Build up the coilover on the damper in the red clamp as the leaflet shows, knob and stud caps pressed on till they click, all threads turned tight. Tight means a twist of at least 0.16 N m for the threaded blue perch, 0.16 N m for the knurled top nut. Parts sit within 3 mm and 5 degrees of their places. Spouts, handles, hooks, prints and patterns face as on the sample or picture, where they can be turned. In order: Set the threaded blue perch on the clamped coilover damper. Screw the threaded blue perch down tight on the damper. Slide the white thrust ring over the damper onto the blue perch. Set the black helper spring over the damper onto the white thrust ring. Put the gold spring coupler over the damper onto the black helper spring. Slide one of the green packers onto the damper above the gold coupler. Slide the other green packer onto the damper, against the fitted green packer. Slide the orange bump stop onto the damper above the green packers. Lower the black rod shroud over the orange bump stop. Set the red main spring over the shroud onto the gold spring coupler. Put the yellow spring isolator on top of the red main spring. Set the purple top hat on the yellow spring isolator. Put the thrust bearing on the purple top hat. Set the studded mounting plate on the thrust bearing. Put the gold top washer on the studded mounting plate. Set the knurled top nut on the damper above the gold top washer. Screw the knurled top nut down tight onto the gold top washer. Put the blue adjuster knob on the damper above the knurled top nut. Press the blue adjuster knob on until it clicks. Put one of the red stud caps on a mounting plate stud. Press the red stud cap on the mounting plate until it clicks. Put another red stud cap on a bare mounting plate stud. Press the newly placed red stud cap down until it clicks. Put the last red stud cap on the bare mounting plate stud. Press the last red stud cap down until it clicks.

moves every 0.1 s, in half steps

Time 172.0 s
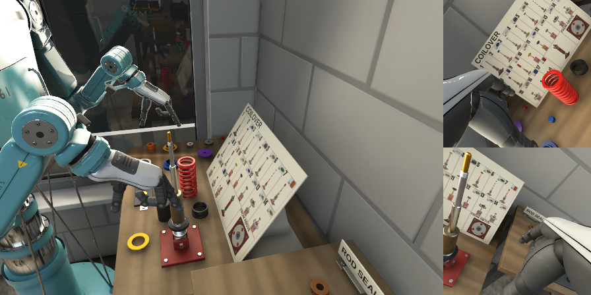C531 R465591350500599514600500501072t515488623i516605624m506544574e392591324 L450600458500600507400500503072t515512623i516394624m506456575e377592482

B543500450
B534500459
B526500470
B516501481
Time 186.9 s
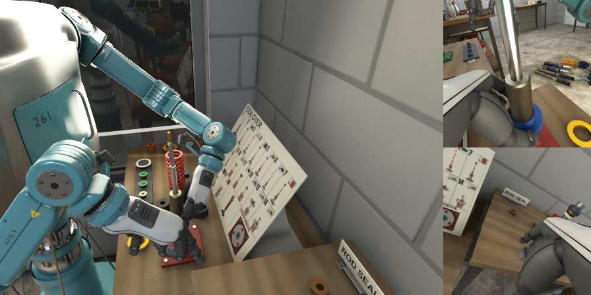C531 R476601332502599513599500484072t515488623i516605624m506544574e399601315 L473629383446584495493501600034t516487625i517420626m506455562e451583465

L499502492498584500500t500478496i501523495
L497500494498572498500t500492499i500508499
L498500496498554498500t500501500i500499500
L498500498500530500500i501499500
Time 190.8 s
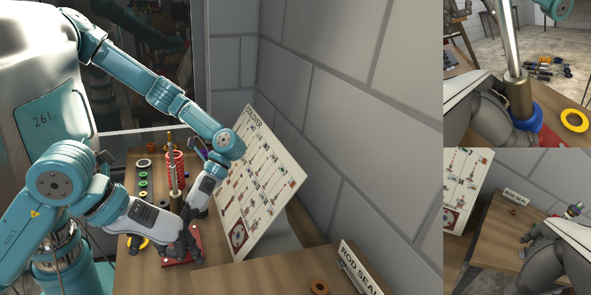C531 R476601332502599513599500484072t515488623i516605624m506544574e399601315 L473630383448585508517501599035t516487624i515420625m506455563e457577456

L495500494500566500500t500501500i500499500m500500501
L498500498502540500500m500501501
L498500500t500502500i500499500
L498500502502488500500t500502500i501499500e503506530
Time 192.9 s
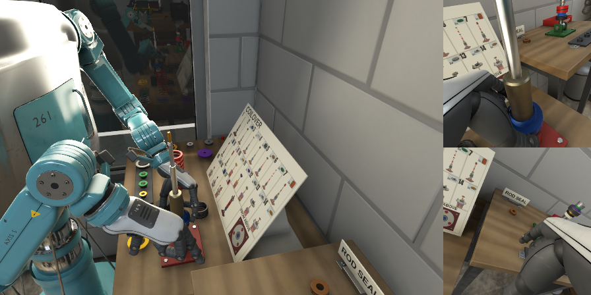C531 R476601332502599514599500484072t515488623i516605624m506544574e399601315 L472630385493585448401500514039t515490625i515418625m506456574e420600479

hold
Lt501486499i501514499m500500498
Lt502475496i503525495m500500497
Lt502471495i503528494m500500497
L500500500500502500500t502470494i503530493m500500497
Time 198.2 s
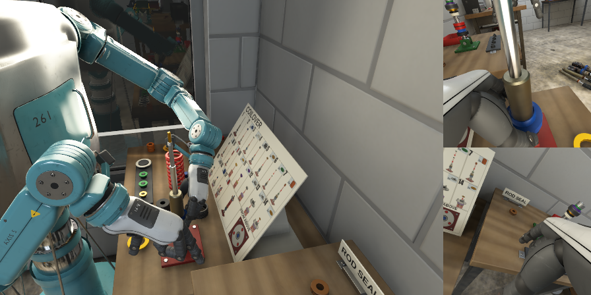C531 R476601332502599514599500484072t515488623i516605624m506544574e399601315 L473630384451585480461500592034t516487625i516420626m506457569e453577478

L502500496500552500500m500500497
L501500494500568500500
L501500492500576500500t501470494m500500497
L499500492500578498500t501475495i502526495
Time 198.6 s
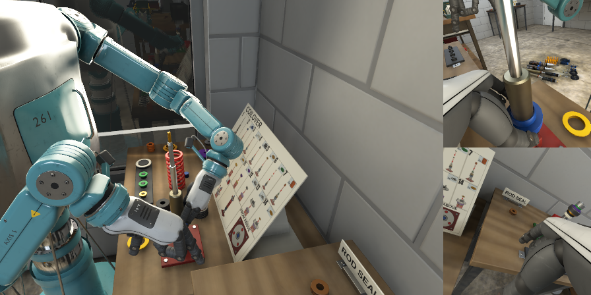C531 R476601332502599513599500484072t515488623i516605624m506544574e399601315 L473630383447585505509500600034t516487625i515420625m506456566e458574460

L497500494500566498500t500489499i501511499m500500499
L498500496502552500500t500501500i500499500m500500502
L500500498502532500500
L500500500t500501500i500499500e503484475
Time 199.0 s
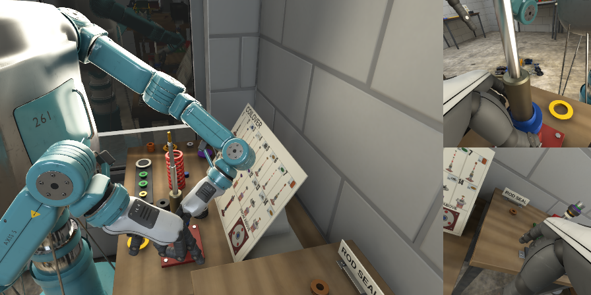C531 R476601332502599514599500484072t515488623i516605624m506544574e399601315 L472630383451585521540500591037t516490625i515418625m506457567e460568439

L502500504500488498500t500501500i500498500e508502533
L503502506500468500500t500504500i500495500
L503502506500446500500t500505500i501494500m500500503
L501500508500430500500t499504500i500495500m500500505
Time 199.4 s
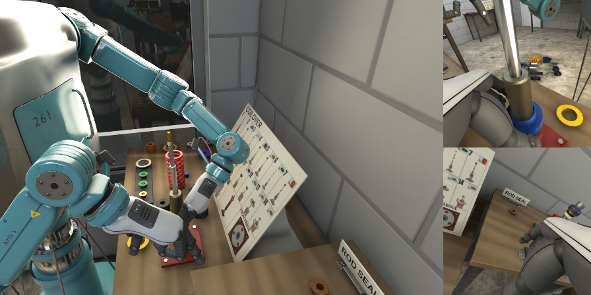C531 R476601332502599514599500484072t515488623i516605624m506544574e399601315 L473630383448585508514499599044t516493625i516412626m506457569e460571451

L499500510500424500500t499501500i500499500m500500505e479524631
L499500508500422500500m500500504e475514616
L499500506498434500500e474508589
L496498504498448500500i500501500
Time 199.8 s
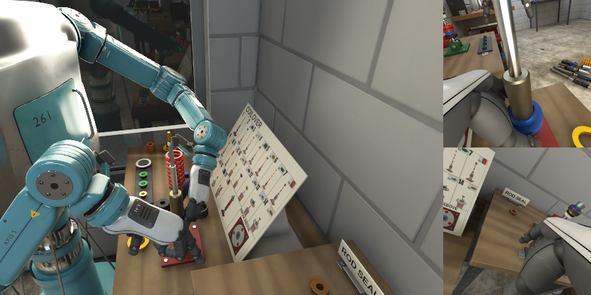C531 R476601332502599514599500485072t515488623i516605624m506544574e399601315 L473630384451585481464500593045t515494625i515412626m506457574e456574475

L498498502498468502500t500497500i500504500
Li500504500
Lt500497500i500504500
Lt500497500i500505500
hold
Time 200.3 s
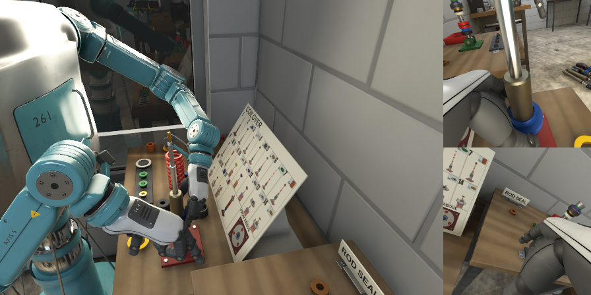C531 R476601332502599514599500484072t515488623i516605624m506544574e399601315 L473630384452585476455500589038t515490625i515418626m506457574e454575480

Lt500497500i500505500
Lt500497500i500499500
Lt500499500i500502500
Lt501488499i501514499m500500498
Lt501477497i502525496m500500497
Lt502472494i503529493m500500497
Lm500500497
L500500498500514500500t502470493i503531492m500500497
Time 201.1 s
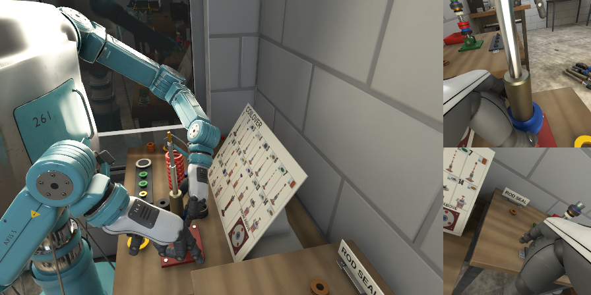C531 R476601332502599514599500484072t515488623i516605624m506544574e399601315 L473630384452585477456500590034t515487624i516420625m506457570e454575480

L500500498500532500500t502471494m500500497
L502500496502552500500m500500497
L501500494500568500500
L501500492500576500500m500500497
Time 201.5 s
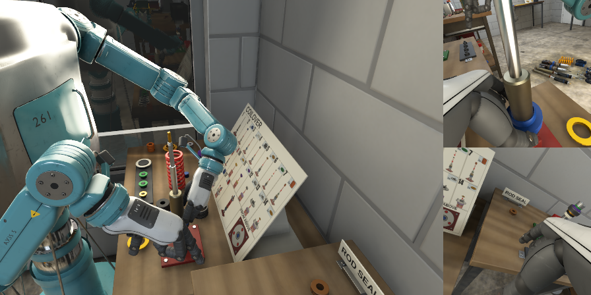C531 R476601332502599514599500484072t515488623i516605624m506544574e399601315 L473630383447585497495500600034t515487624i515421625m506457566e458574467

L499502492500578500500t501475495i503526494
L499500494500568498500t500489499i501511499m500500499
L500500496500552498500t499500500i500499500m500500502
L500500500502530500500t500501500
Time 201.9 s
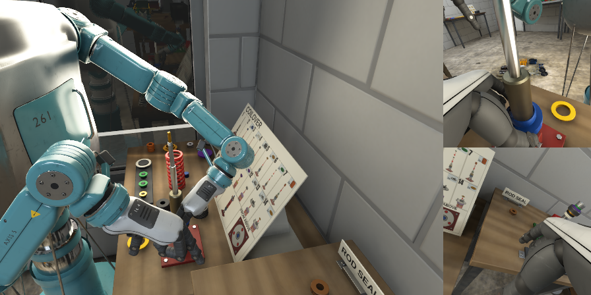C531 R476601332502599514599500484072t515488623i516605624m506544574e399601315 L472630383451585519538501593036t515489624i514419625m506457566e460569442

Lt500501500i500498500
L500502502502488498500t500502500i500499500
L500502504500468498500t500505500i500497500
L503502508500448500500t500506500i501494500m500500504e502524608
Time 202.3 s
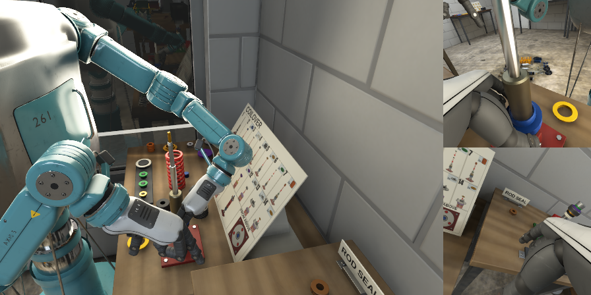C531 R476601332502599514599500485072t515488623i516605624m506544574e399601315 L473630383449585514526500597041t515492624i514416625m506457567e460570446

L503500508500432500500t500504500m500500505e492522626
L499500508500424500500t500501500i501498500m500500505
L499498508498422500500m500500504
L499498506498432500500
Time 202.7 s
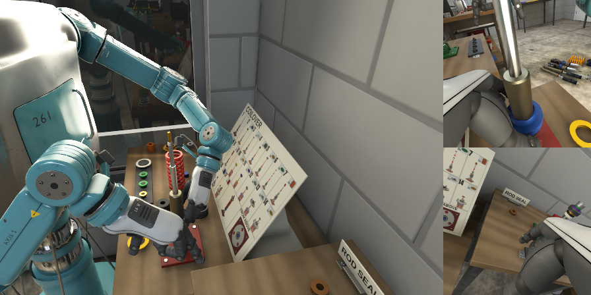C531 R476601333502599514599500485072t515488623i516605624m506544574e399601315 L473630384449585490479499598045t515494624i515412625m506457573e457574471

L496498504498448500500t500499500i500502500
L496498500498470502500t500496500i500505500
L498500500498488502500t500496500i500505500
Lt500496500i500505500
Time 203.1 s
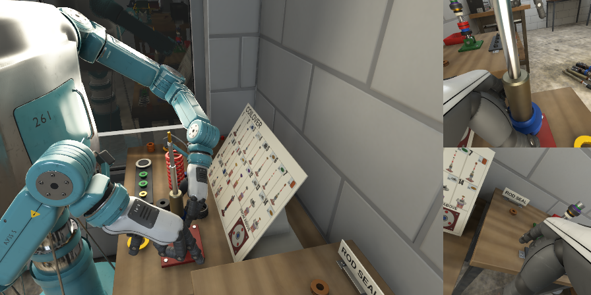C531 R476601332502599514599500484072t515488623i516605624m506544574e399601315 L472630384453585476455500589040t515492624i515416625m506457574e454575480

Lt500496500i500505500
Lt500496500i499500500
Lt500493500i500508500
Lt501482498i502519497m500500497
Lt502472495i503530494
L502500500500514500500t502472495m500500497
L502500498500532500500t502470494i503530493m500500497
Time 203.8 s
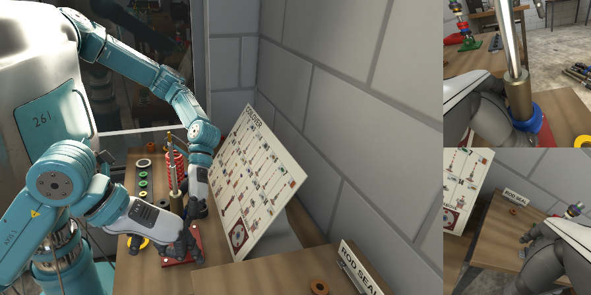C531 R476601332502599514599500484072t515488623i516605624m506544574e399601315 L473630384452585478458500591035t515488624i515419625m506457571e454575479

L501502494502552500500i503531493m500500497
L501500492502568500500m500500497
L499500492500576500500
L499502492500578500500t501475496i503526495m500500498
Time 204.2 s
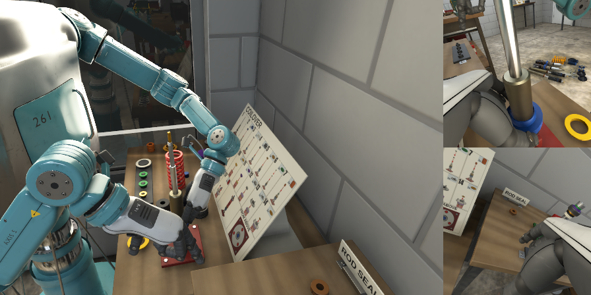C531 R476601332502599513599500484072t515488623i516605624m506544574e399601315 L473630383447585501502500600035t515488625i514420625m506457568e459573461

L499500494500568500500t500489499i501511499m500500499
L498500496500552500500t500501500i500499500m500500501
L498500498500530498500i500499500
Lt500501500i500499500
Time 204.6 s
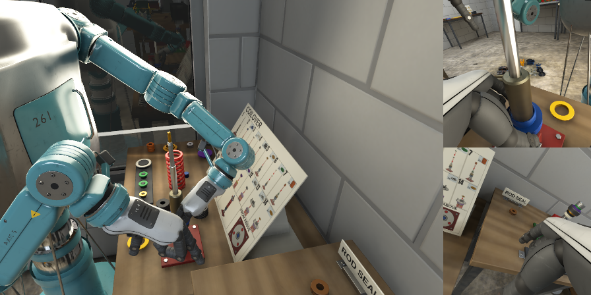C531 R476601332502599514599500484072t515488623i516605624m506544574e399601315 L472630383450585519538501593038t516490625i514418625m506457567e460568440

L502502504502488500500t500501500i501498500
L502502504502470500500t500504500i501496500m500500501e508512568
L503502506500448500500t500505500i501494500m500500503
L501500508500432500500t500503500i500497500m500500504
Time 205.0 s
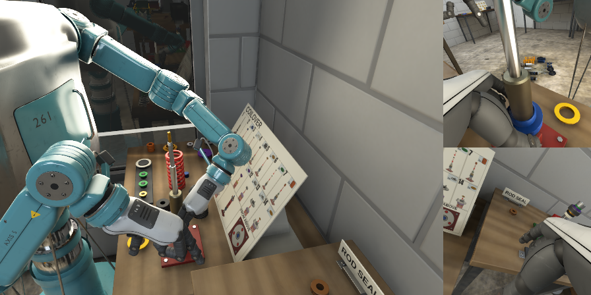C531 R476601332502599514599500484072t515488623i516605624m506544574e399602315 L473630383448585511520500598043t515493625i515413625m506457569e461570452

L499500510500424500500m500500504
L499498508500422500500m500500503
L499498506498432500500
L498498504498448500500i500502500m500500501e481498565
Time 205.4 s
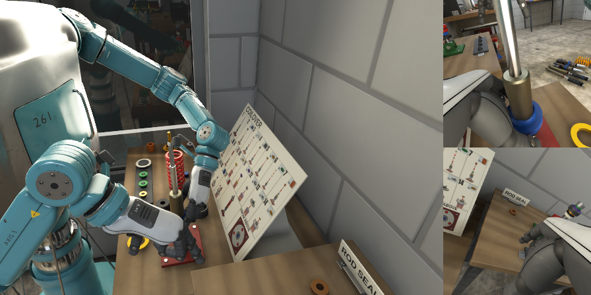C531 R476601332502599514599500485072t515488623i516605624m506544574e399602315 L473630384449585487473499596045t516494625i515412625m506457573e456574476

L498500500498470500500t499496500i500506500
L500498500498488500500
L498500500i500506500
Lt500497500i500505500
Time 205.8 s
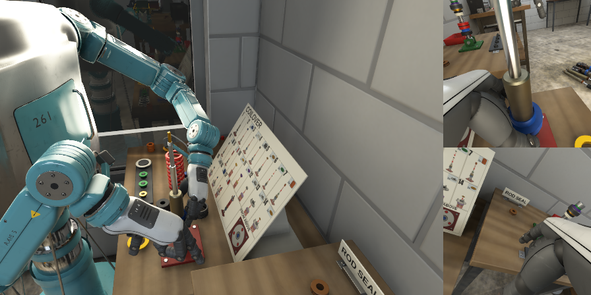C531 R476601332502599514599500484072t515488623i516605624m506544574e399602315 L473630384453585476455500589039t515491625i515418625m506457574e455574480

Lt500497500i500501500
Lt500497500i500499500
Lt500497500
Lt501493500i501510500
Lt501483498i502521497m500500497
Lt502473495i503531494
L500502498500514500500t502473494i503529493m500500497
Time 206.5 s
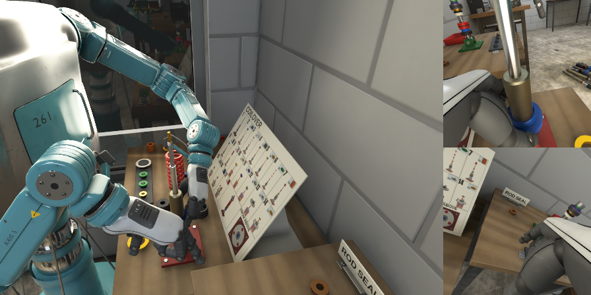C531 R476601332502599514599500484072t515488623i516605624m506544574e399602315 L473630384453585477456500590034t515487625i515420625m506457571e455574480

L502502498502532500500t502471494i503531493m500500497
L502502496502552500500m500500497
L501502494500568500500m500500497
L501500492500576500500
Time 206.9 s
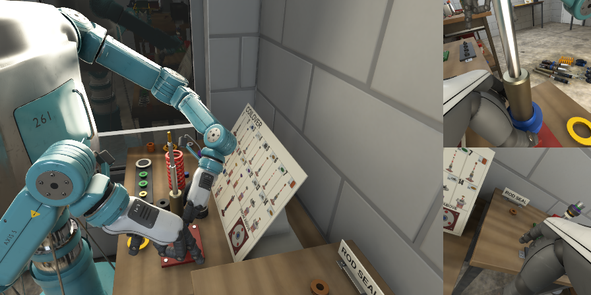C531 R476601332502599514599500484072t515488623i516605624m506544574e399602315 L473630383447585497495500600034t515487624i514420625m506457568e458573468

L501502492500578500500m500500497
L499500494502566500500
L500500496502552500500m500500497
L500500498502532500500
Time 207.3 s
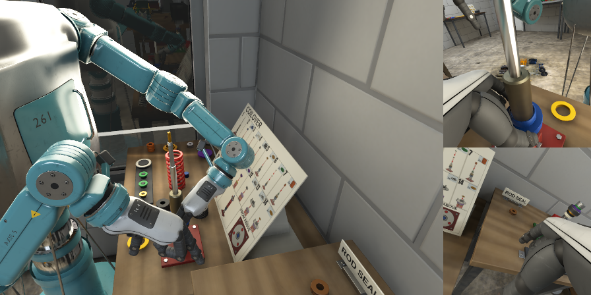C531 R476601332502599514599500484072t515488623i516605624m506544574e399602315 L473630383450585518535501594034t516487625i514421625m506457565e461569442

hold
L500500502t501471494m500499499
hold
hold
Lt501482497i503519497
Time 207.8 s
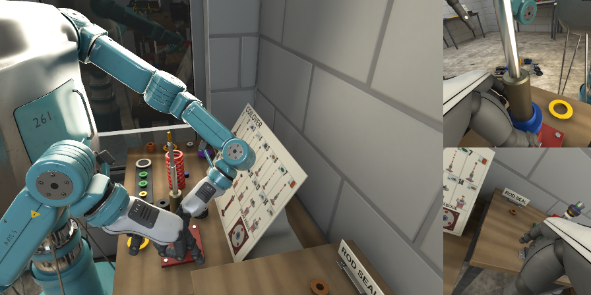C531 R476601332502599514599500484072t515488623i516605624m506544574e399602315 L472630383451585521540500591034t515487625i514421625m506456563e460567439

Lt500497500i500503500
Lt500501500i500499500
Lt500502500i499499500
Lt500502500i500499500
Lt500502500i500499500
Lt500506500i500494500m500501503
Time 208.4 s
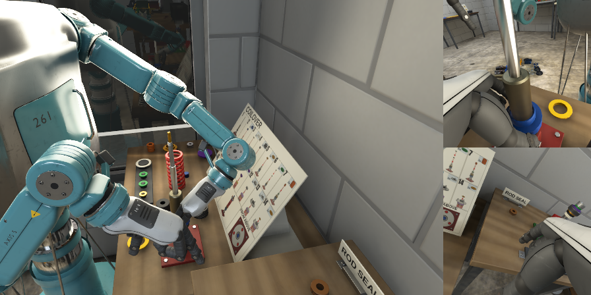C531 R476601332502599514599500484072t515488623i516605624m506544574e399602315 L472630383451585522540500592039t515490625i514417625m506456563e460567439

Li501493500m500501507
Lt501503500i501496500m500501507
Li501500500m500500506
L500500500500494500500m500500504
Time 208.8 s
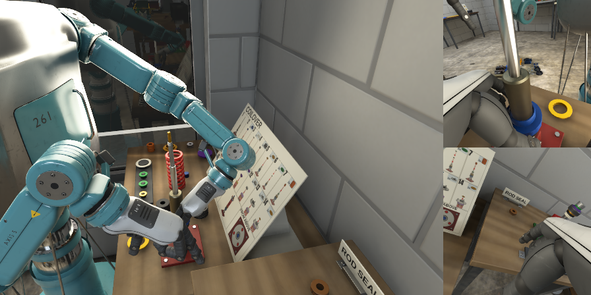C531 R476601332502599514599500484072t515488623i516605624m506544574e399602315 L473630383451585522540500592045t515494625i515411625m506457571e460567439

L502502502500478500500m500500503
L503502506500458500500e504518590
L501500508500438500500
L499500508498428500500
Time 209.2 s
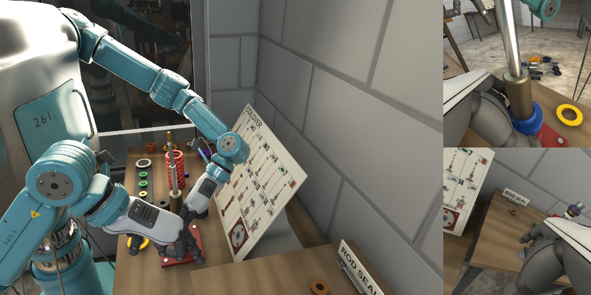C531 R476601332502599514599500485072t515488623i516605624m506544574e399602315 L473630383448585508514499599045t516494625i515412625m506457574e461571455

L499500508498422500500
L499500508500426500500e476508605
L499498506498440500500e480498577
L498498502498458500500t500497500i500504500m500499501
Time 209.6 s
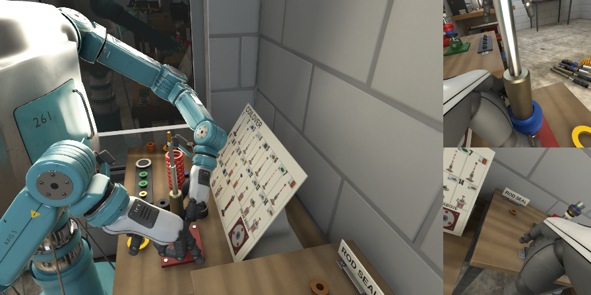C531 R476601333502599514599500485072t515488623i516605624m506544574e399602315 L473630384450585484468499595045t516494625i515412625m506457574e456573477

Lt500496500
Li500505500
Lt500497500i500505500
L500500500500500500500t500497500i500505500
Lt500497500i500505500
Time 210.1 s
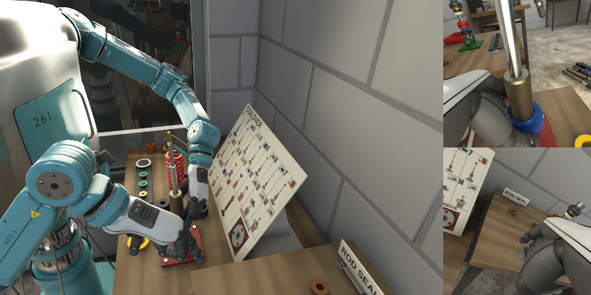C531 R476601332502599514599500484072t515488623i516605624m506544574e399601315 L473630384453585476455500589038t515490625i515419626m506456575e455573480

Lt500499500i500502500
Lt500488499i501513499m500500498
Lt501476497i502524496m500500497
Lt502471495i503529494m500500497
L500500500500506500500m500500497
L500500498500522500500t502470493i504531492m500500497
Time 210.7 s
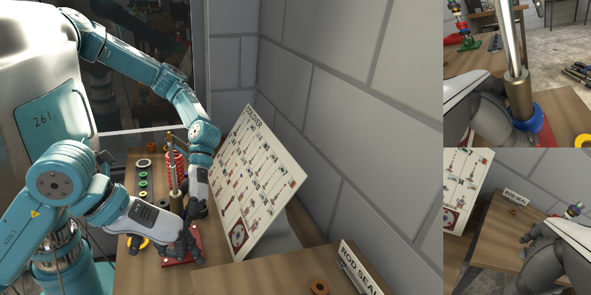C531 R476601332502599514599500484072t515488623i516605624m506544574e399601315 L473630384452585478458500591034t516487625i515420626m506456571e455573479

L502502496500542500500m500500497
L501502494500560500500m500500497
L499500492500572500500
L499500492500578500500t501471494i502531492m500500497
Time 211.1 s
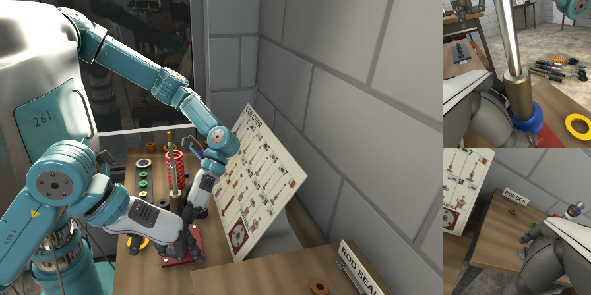C531 R476601332502599513599500484072t515488623i516605624m506544574e399601315 L473630383447585501502500600034t515487624i516420626m506456567e459573464

L497500492500574500500t501482498i501519497m500500499
L497500494500560500500t500497500i500503500m500500501
L498500498502542500500t500501500i501499500
L500500500502522498500i501498500
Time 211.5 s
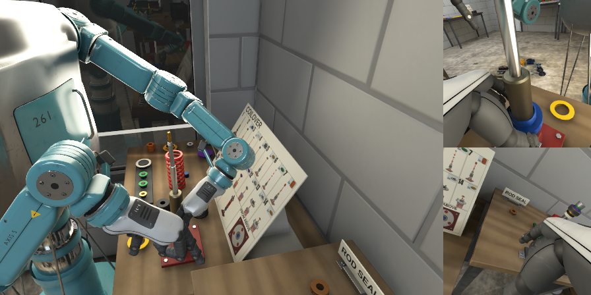C531 R476601332502599514599500484072t515488623i516605624m506544574e399601315 L473630383450585520537501593037t515489624i515419626m506456567e460568440

L500500502502500498500t500501500i501498500
L502502504500478500500t501502500i501498500
L503502506500458500500t500506500i500494500m500500502e506518592
L503502508500440500500t500505500m500501504
